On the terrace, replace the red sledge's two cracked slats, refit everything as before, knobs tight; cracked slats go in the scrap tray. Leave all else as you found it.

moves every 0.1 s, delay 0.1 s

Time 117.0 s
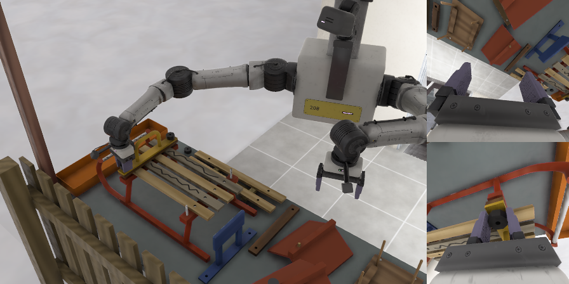C538 R412775565500600500435500576032e465719627 L582717469500600500406500533094e658683498

hold
hold
hold
R500500500500504500500
R500500500500524500500
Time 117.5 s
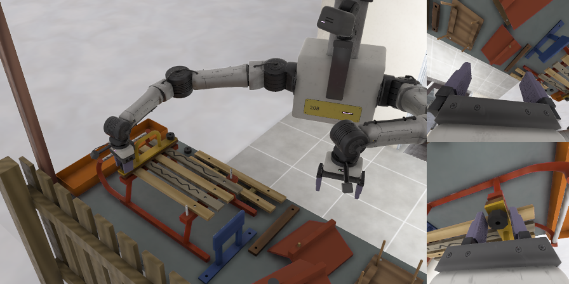C538 R412775565500600500436500577044e465719627 L582717469500600500406500533094e658683498

R500500500500545500500
R500500500500556500500
R500500500500559500500
R500500500500559500500
R500500500500559500500
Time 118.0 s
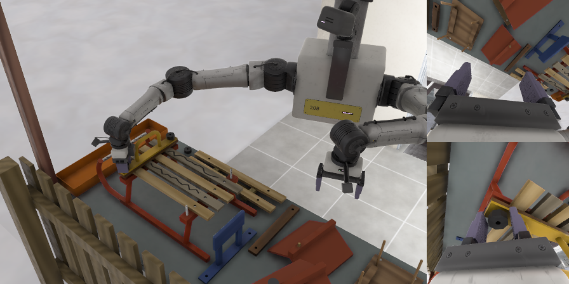C538 R412775565500600500516500599044e465720627 L582717469500600500406500533094e658683498

R500500500500559500500e500498500
R500500500500559500500
R500500500500559500500
R500500500500559500500
R500500500500559500500
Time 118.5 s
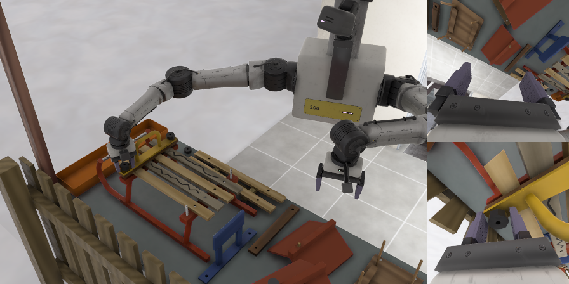C538 R412775565500600500594500533044e465720627 L582717469500600500406500533094e658683498

R500500500500559500500
R500500500500559500500
R500500500500559500500e499497499
R500500500500559500500
R499499500500559500500
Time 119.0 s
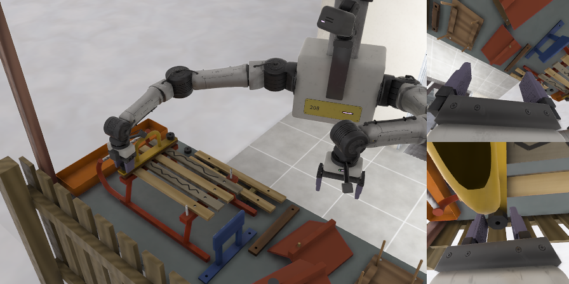C538 R412775565500600500574500433044e465719627 L583717469500600500406500533094e658683498

R500500500500559500500
R500500500500559500500
R500500500500558500500
R500500500500559500500
R500500500500559500500
